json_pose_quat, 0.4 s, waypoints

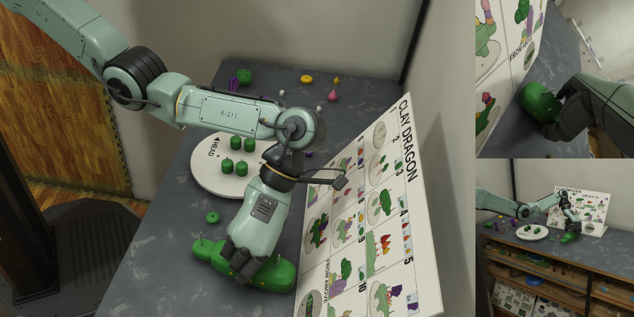R 415 -581 35, -19 18 -97, -69 -73 0, 40, tips 19 15 148, 20 97 150, 8 52 89, -14 49 80. Base. Camera 251 -992 715, 24 68 -69, 94 -34 -1
{"arm": {"position": [0.415, -0.581, 0.035], "rotation": [0.049, -0.922, 0.365, 0.121], "gripper": 0.040, "thumb": [0.019, 0.015, 0.148], "index": [0.020, 0.097, 0.150], "middle": [0.008, 0.052, 0.089], "ring": [-0.014, 0.049, 0.080]}, "base": [0.000, 0.000, 0.000]}

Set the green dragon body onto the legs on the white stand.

{"arm": {"gripper": 0.031, "thumb": [0.020, 0.025, 0.148], "index": [0.020, 0.087, 0.149], "middle": [0.008, 0.053, 0.089]}}
